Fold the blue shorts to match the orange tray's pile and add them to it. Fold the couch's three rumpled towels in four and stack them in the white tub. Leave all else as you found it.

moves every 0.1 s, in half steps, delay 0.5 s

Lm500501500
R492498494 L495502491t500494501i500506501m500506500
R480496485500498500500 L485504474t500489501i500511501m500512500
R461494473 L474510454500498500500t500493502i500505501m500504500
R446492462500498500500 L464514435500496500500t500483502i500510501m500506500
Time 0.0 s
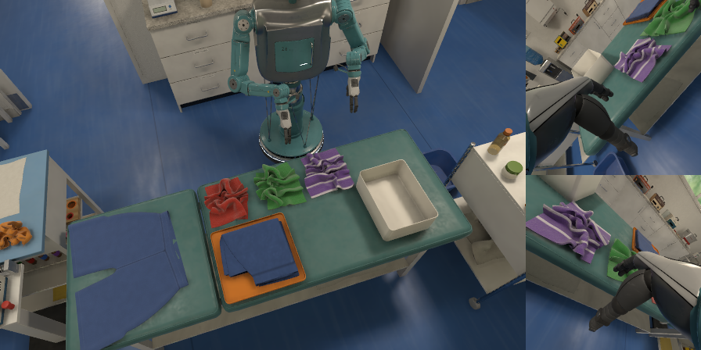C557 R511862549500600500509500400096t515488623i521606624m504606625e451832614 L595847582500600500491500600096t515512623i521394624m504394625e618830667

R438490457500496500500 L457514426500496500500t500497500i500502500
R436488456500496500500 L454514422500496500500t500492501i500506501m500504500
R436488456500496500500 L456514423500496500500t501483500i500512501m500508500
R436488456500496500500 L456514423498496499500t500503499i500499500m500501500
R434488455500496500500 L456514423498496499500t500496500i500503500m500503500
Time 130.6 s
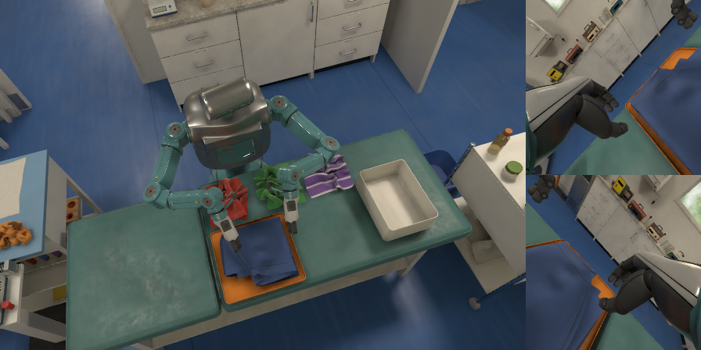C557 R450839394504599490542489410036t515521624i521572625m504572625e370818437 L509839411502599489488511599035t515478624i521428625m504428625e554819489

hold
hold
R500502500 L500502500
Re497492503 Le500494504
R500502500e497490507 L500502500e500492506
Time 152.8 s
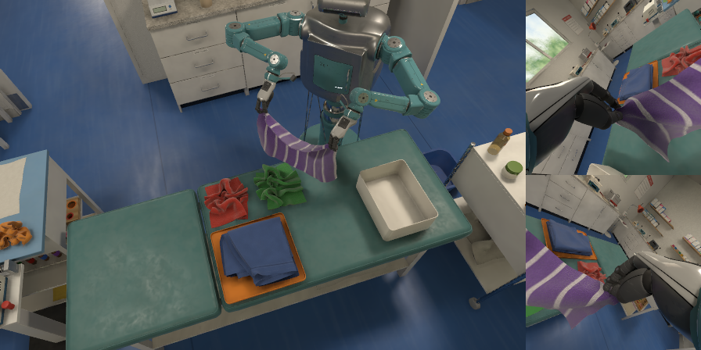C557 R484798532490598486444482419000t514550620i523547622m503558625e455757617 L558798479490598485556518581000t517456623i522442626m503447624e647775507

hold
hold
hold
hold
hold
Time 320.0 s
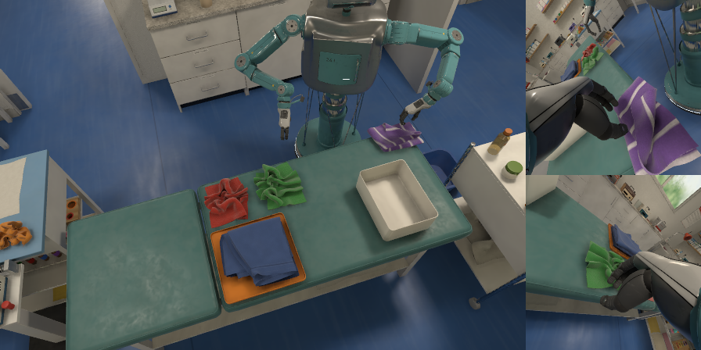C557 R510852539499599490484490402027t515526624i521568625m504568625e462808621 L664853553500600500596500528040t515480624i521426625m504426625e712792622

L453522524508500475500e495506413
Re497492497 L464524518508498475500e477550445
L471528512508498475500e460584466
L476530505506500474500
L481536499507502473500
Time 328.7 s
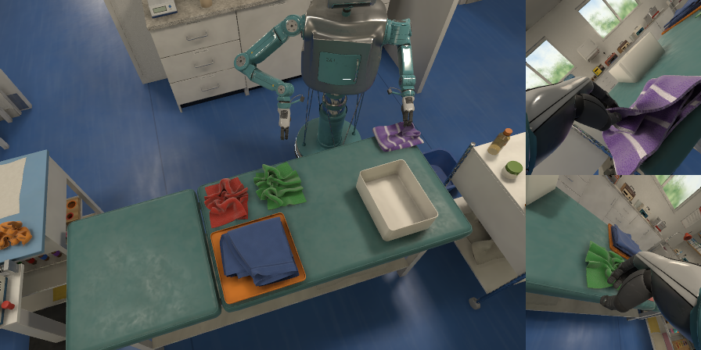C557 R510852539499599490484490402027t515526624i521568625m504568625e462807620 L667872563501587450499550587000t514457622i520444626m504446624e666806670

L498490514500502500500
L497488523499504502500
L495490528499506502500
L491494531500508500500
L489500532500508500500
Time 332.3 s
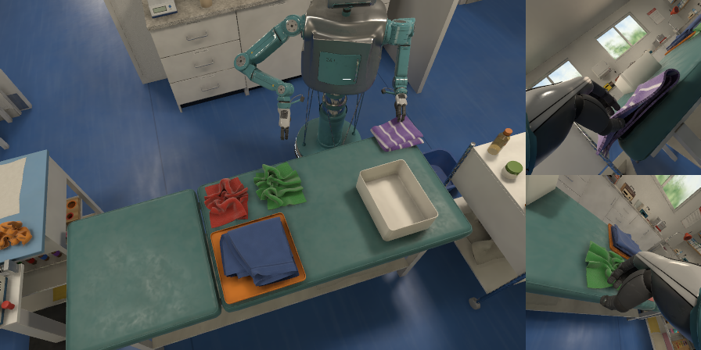C557 R510852539499599490484490402027t515526624i521568625m504568625e462807620 L663878577495573431505569572020t515471624i521435625m504436625e672803669

L501494509505500498500m500498500
L501494509505500498500
L501492507504500500500t501500500
L502490505508500501500
L501486503511500500500
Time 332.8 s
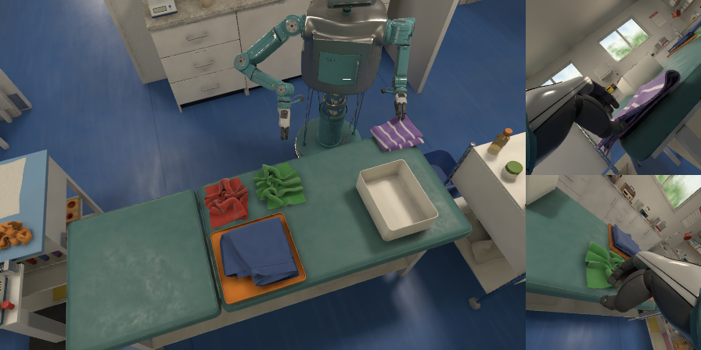C557 R510852539499599490484490402027t515526624i521568625m504568625e462807620 L663877579495572431505570572031t515476624i521430625m504430625e672802670

L500484500513500499500t500496500i500502500m500501500
L497482501513500499500t499500500i500501500
L496480500511502500500t500497500i500502500e477482519
L497482501511500500500t500502500i500499500e451492525
L498482499513500499500e438494528
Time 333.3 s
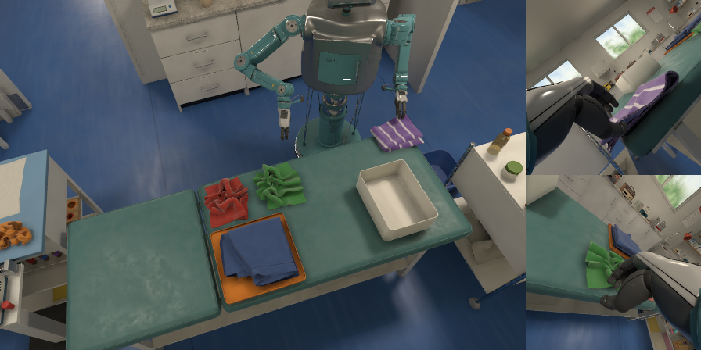C557 R510852539499599490484490402027t515526624i521568625m504568625e462807620 L664875581495576435505565576035t515478624i521428625m504428625e673797672

L502484501513500499500i500499500e444498520
L504490502509498499500e466500509
L504498502e485500505
L500500500500500500500
hold
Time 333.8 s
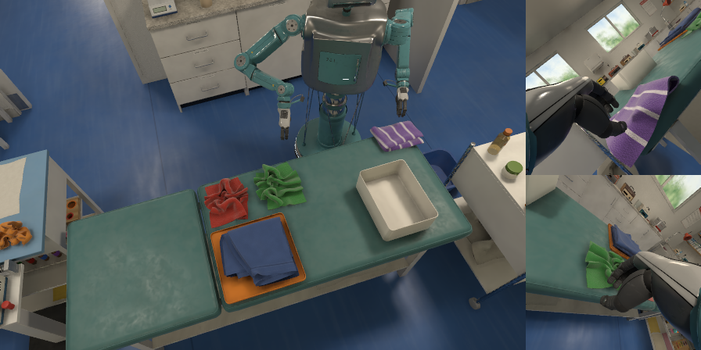C557 R510852539499599490484490402027t515526624i521568625m504568625e462807620 L663871581495583444506556583032t515476624i521429625m504429625e665793677

hold
L500500500
hold
hold
hold
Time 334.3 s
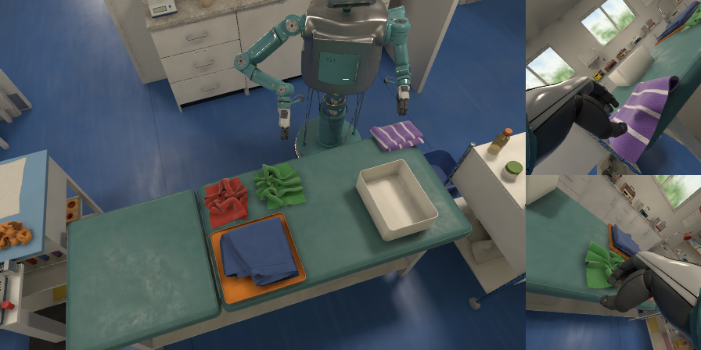C557 R510852539499599490484490402027t515526624i521568625m504568625e462807620 L664869581496586449506551586034t515478624i521429625m504429625e660793678

hold
L505498487505506498500
L509496473512512498500e549498486
L511494470514514497500e558496481
L510496472514514497500e561494478
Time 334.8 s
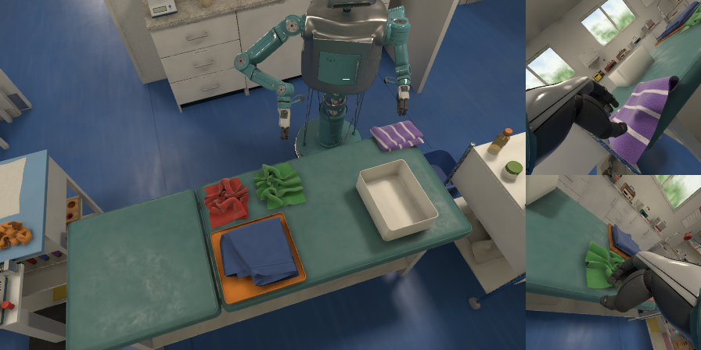C557 R510852539499599490484490402027t515526624i521568625m504568625e462807620 L664869581496586449506552585034t515478624i521429625m504429625e660793678

L509496473514516497500e564494472
L509496473514516497500e564494466
L507496477514514497500e554494469
L506498481512514496500e547494472
L505498483512514496500e539496475
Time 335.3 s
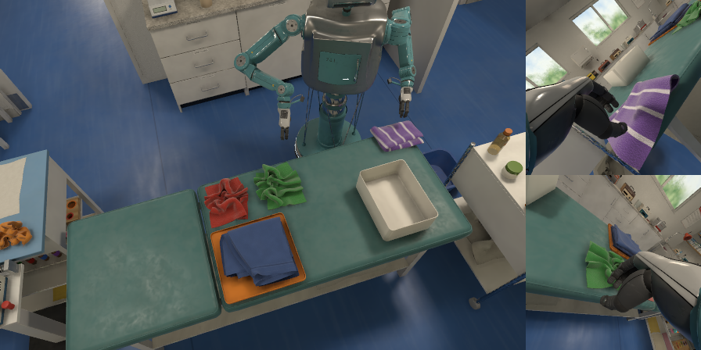C557 R510852539499599490484490402027t515526624i521568625m504568625e462807620 L665869577494589456514545588034t515478624i521429625m504429625e672793674

L505500483515516495500e528508475
L509502480521520491500e507534477
L509506478524524489500e503548473
L509508480525526487500e507550464
L508510482525526487500e512548455
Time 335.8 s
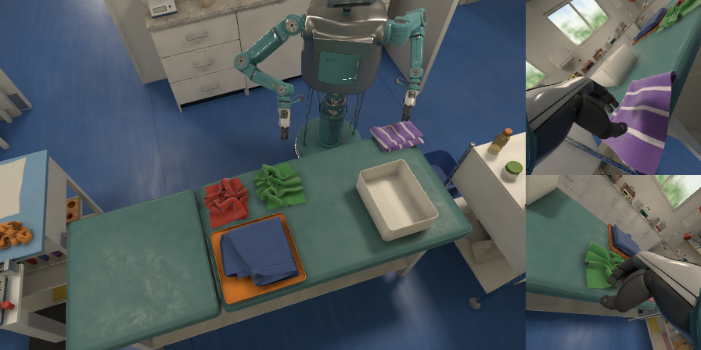C557 R510852539499599490484490402027t515526624i521568625m504568625e462807620 L667868571491594468528533590034t515478624i521429625m504429625e686791666

L506512485527526487500e512548451
L504514486526526485500e517542444
L500520489525526482500e527528440
L499526491523524481500e535514437
L499528493520520484500
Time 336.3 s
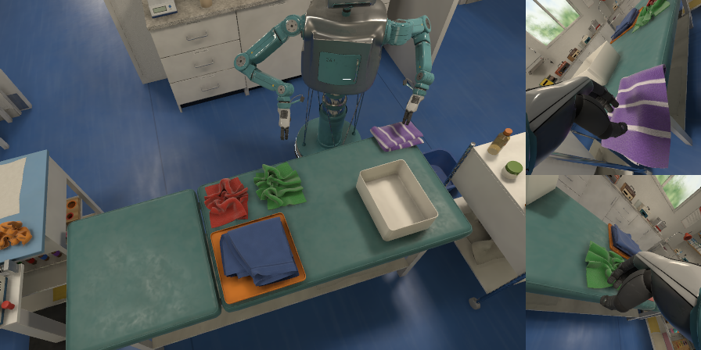C557 R509852539499599490484490402027t515526624i521568625m504568625e462807620 L669869567496599488548512587034t515478624i521429625m504429625e688802658

L498526495516516487500
L499520497513512490500
L499514497508510492500
hold
hold
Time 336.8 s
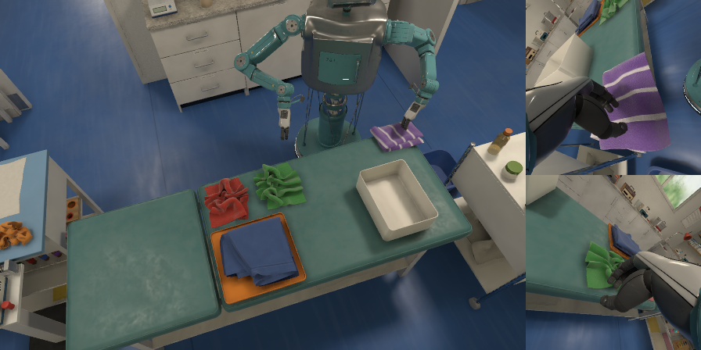C557 R510852539499599490484490402027t515526624i521568625m504568625e462807620 L670875564511599510566485573034t515478624i521429625m504429625e695809643

hold
L499502502
L499508502502500501500
L499508502
L500504500
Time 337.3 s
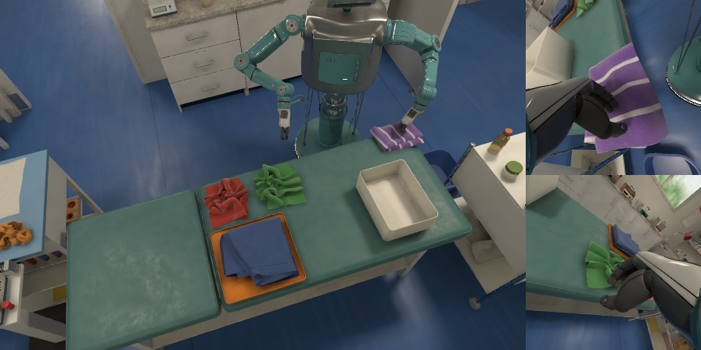C557 R510852539499599490484490402027t515526624i521568625m504568625e462807620 L670879564519597516571475566034t515478624i521429625m504429625e697810637

L500502500
hold
hold
hold
L501500498
L502502494
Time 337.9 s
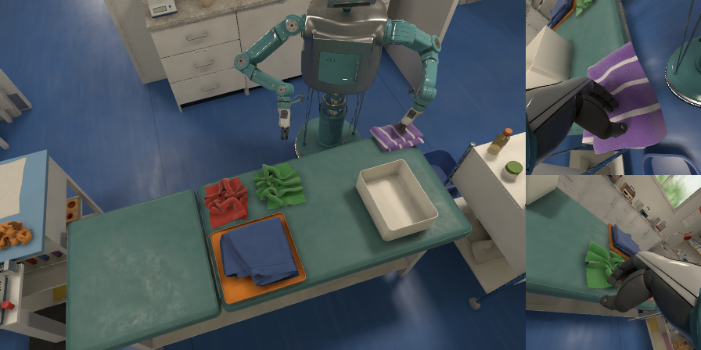C557 R510852539499599490484490402027t515526624i521568625m504568625e462807620 L670880564518597517571475566034t515478624i521429625m504429625e697810637

L502502490
L504500486
L504500484m500499500
L505502483
L505504483500498500500
L505502483m501499501
L504502484
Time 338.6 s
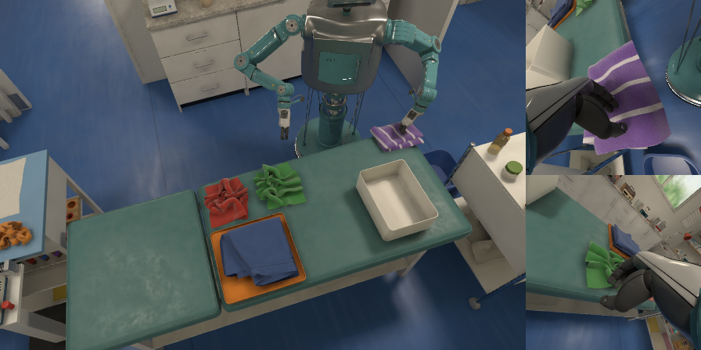C557 R510852539499599490484490402027t515526624i521568625m504568625e462807620 L671880563518597517571475566034t515478624i521429625m504430625e697811636

L504502484i500500501
L504502484
L504502486
L503502488i500499500
Lm499498501
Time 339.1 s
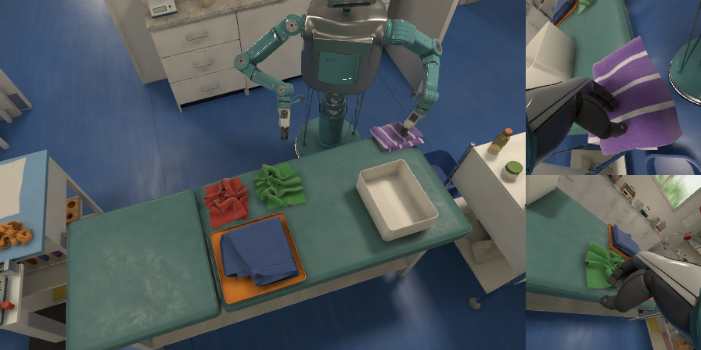C557 R510852539499599490484490402027t515526624i521568625m504568625e462807620 L672881558518597517571475566034t515478624i521429625m505429625e698812631

Li500498500
hold
hold
Li500498500
L501500498499502502500m499497500
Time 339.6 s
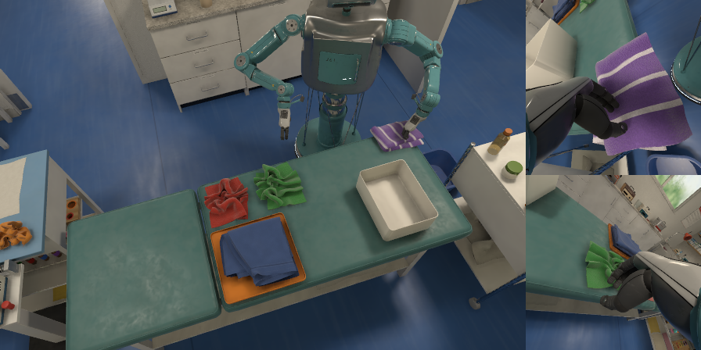C557 R510852539499599490484490402027t515526624i521568625m504568625e462807620 L673881555518597517571475566033t515478624i521430626m505430625e698813629

L503488499496506505500
L505472498492512510500
L509458499488518514500
L514454502485524520500i500501500m500501500
L520462504485524524500
L524474506486522529500m501502500
L528480505485522531500
L534482508485522531500
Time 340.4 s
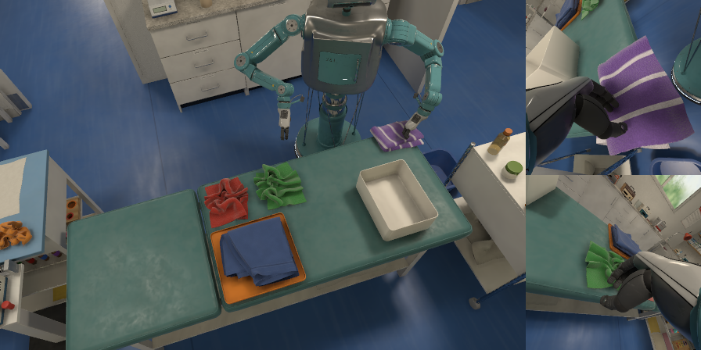C557 R510852539499599490484490402027t515526624i521568625m504568625e462807620 L673877555514598512576482563035t515478624i521428626m504427626e700810631

L537486509485522531500
L540490508486520529500
L537494509489518526500
L536496508491516522500
L527498507493512517500
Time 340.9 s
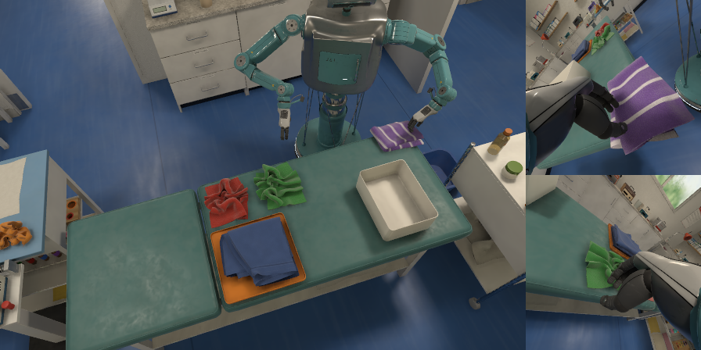C557 R510852539499599490484490402027t515526624i521568625m504568625e462807620 L678868555491600497588509546034t515478624i521429626m504429626e700808633

L519500506495508511500
L509500504498506506500
L504500502
L500502500500500500500
L500502500
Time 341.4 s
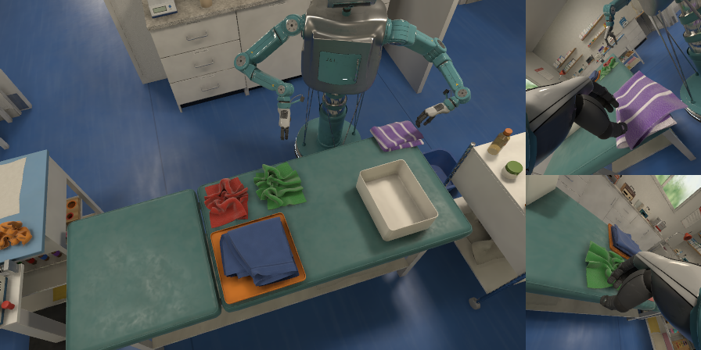C557 R510852539499599490484490402027t515526624i521568625m504568625e462807620 L687866557466594490589535529034t515478624i521429626m504429626e701810627

hold
B501504505
B503516517
B505528529
B505531532
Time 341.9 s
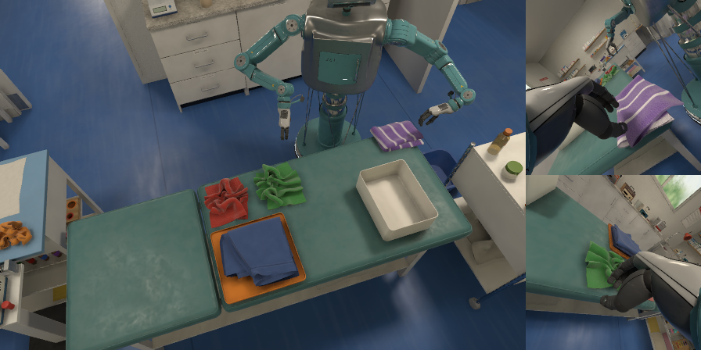C557 R510852539499599490484490402027t515526624i521568625m504568625e462807620 L689866558462592489588540525034t515478624i521429626m504429626e701810626

B504522523
hold
hold
hold
hold
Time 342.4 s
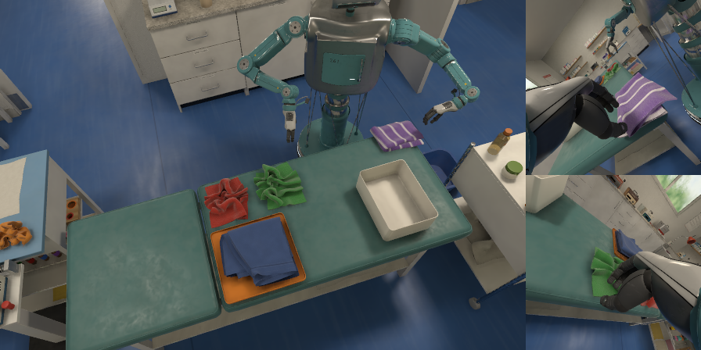C557 R524852531500599490490490401027t515526624i521568625m504568625e473807608 L701866561463592487587539531034t515478624i521429626m504429626e711810630

hold
hold
L490516498495504511500
L480536496492506525500
L474544494489506530500
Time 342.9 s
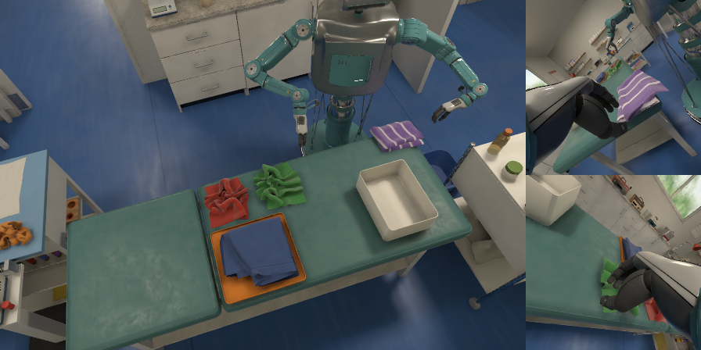C557 R530852528500599490492490401027t515526624i521568625m504568625e475807605 L707866563463592486586539533034t515478624i521429626m504429626e713810631

L472542495490508528500
L472542495490508528500
L476540494491508527500
L484524496495504517500
L494508500498502506500
